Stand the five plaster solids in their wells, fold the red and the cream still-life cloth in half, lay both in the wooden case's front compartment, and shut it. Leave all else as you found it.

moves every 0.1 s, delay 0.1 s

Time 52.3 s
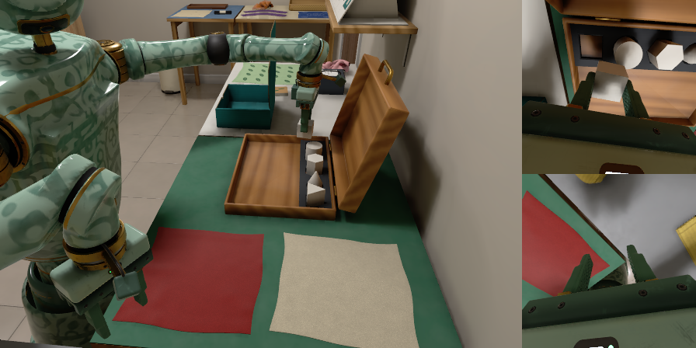C534 R446615328500600500441500419054e388570287 L532621488499600500478499402041e467572520

L517520517501492499500
L508520507501498499500
L502513502
hold
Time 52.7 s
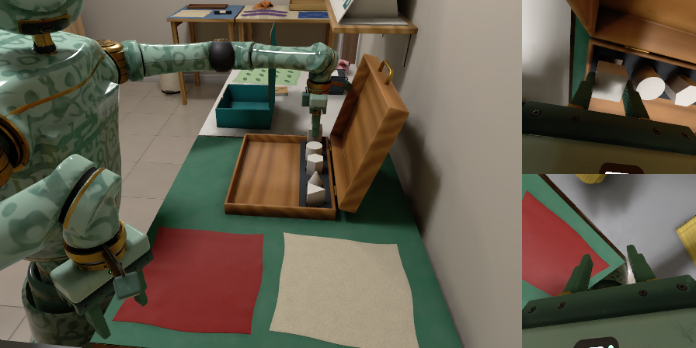C534 R446615328500600500441500419054e388570287 L538630495499600500490500400041e469575514

hold
hold
L498505499
L497510499
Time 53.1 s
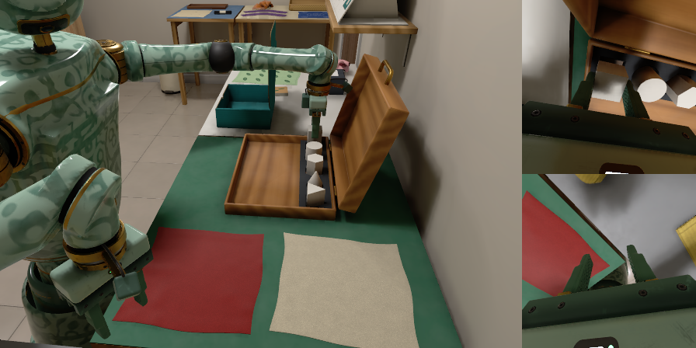C534 R446615328500600500441500419054e388570287 L538630495500600500489500401041e469576514

L498513499
L499512500
L500512500
L500511500
